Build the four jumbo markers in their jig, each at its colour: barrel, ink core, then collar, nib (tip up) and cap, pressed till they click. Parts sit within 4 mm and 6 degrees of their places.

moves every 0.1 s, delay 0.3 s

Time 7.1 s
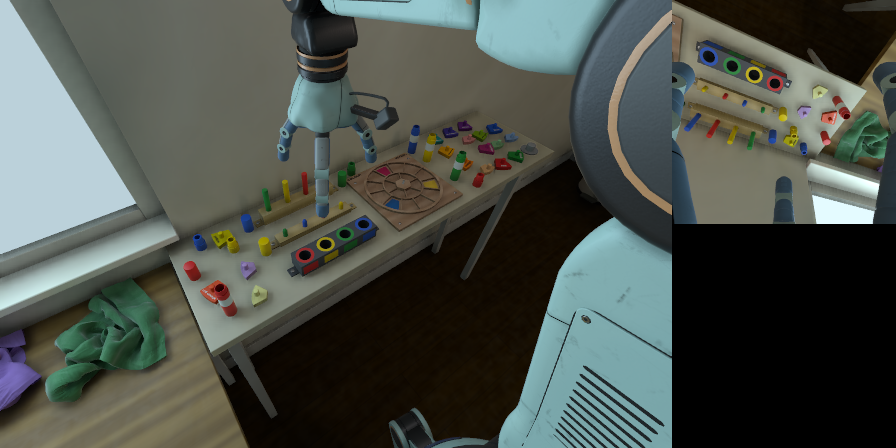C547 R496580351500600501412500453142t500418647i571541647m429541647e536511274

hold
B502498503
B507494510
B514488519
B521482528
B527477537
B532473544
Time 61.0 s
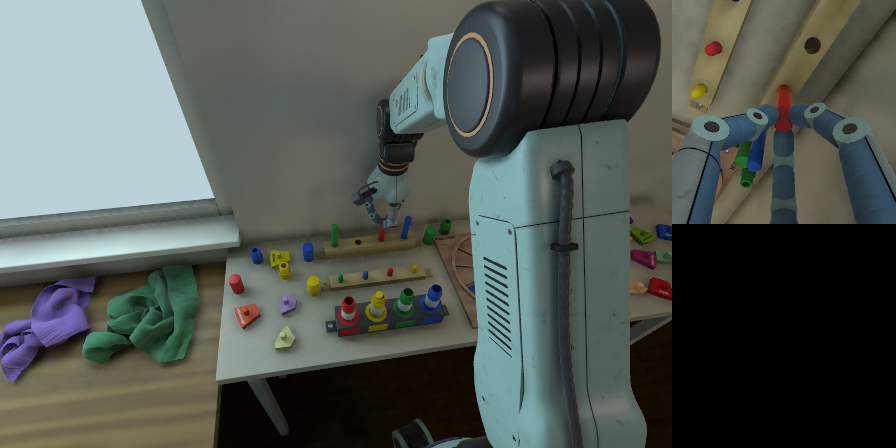C547 R528639381500600500485500599011t500486647i511506648m488507647e535527309

R498470494
R495463487
R489466475500500499500
R484473465
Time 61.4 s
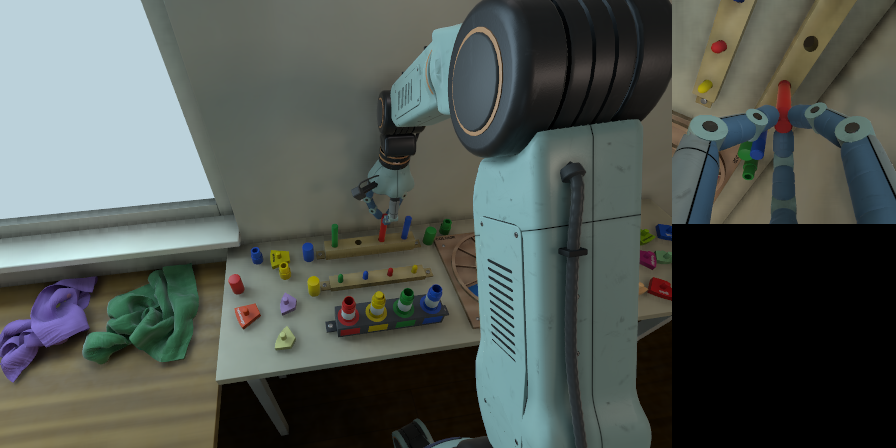C547 R528633380500600500486500599010t500487646i511506647m489506646e535526307

R483479460500500500500
R482482458500500500500
R482485458
R481487457
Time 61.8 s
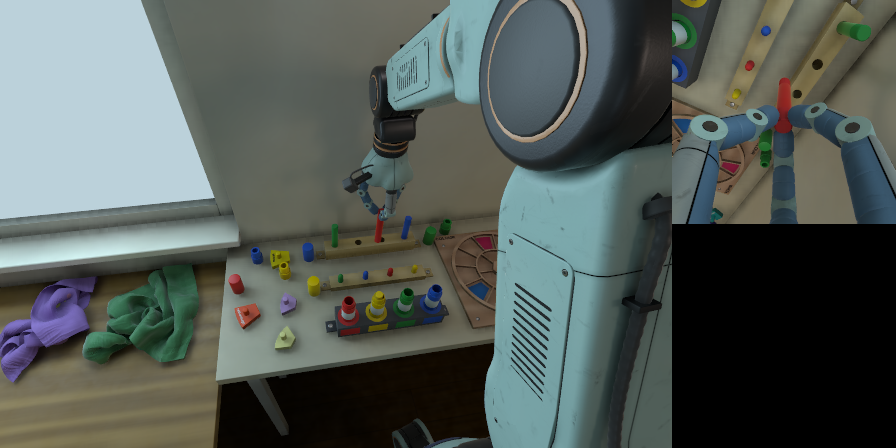C547 R522619368501600500485500599010t500487646i511506647m489506646e535518294

R481489457
R481491456
R483494459500500499500
R485498465
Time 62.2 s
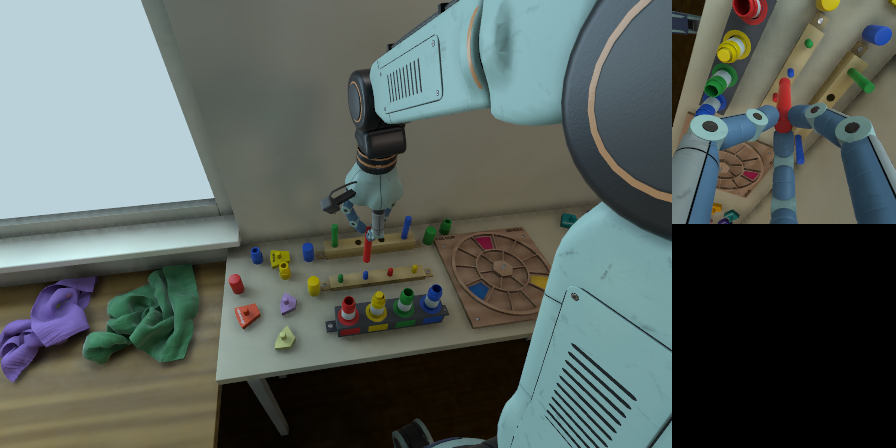C547 R514613349501600501486499599010t500487646i511506647m489506646e537511276

R489503476
R494507486
R497505494
hold
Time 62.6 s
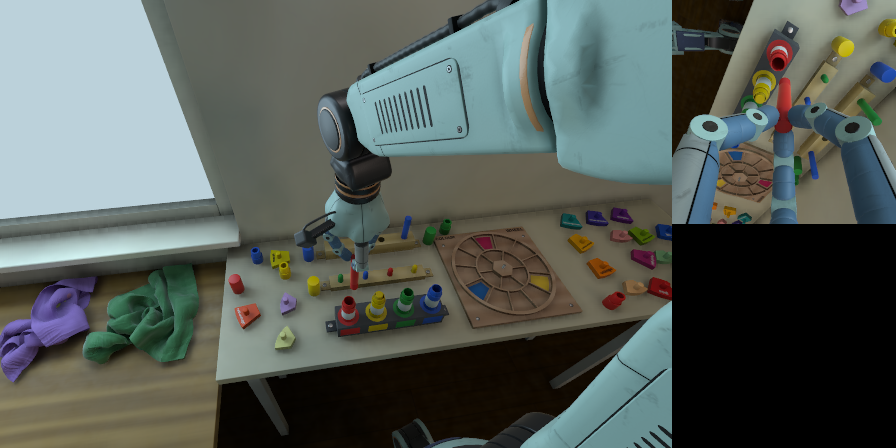C547 R507611332502600502486499599010t500487646i511506647m489506646e542508264

hold
hold
R500503500498500501500
R500505500497500502500
R500507501
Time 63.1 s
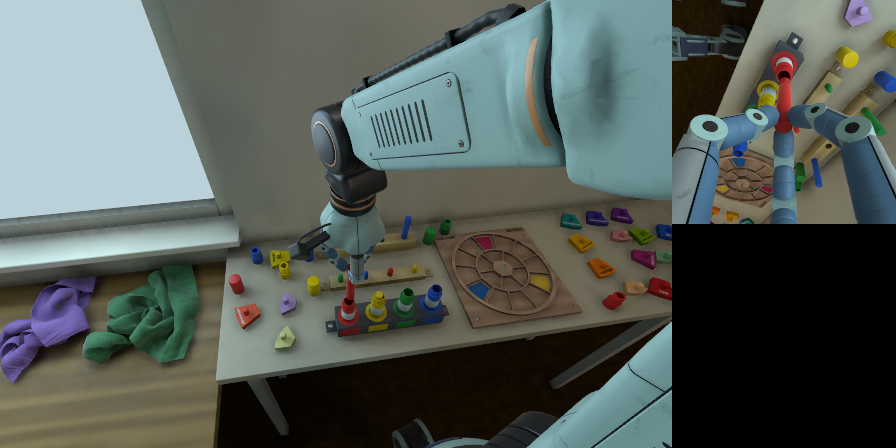C547 R506613329502600501486499599010t500487646i511506647m489506646e542508263

R500509500
R500514500
R500519500
R500526500
